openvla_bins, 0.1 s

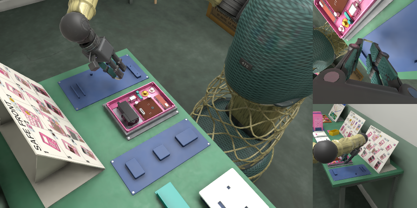R -140 -122 1010, 43 46 78, -86 -5 51, 20. Camera 799, 8 -62 -78

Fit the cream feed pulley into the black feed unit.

129 133 122 121 105 118 0
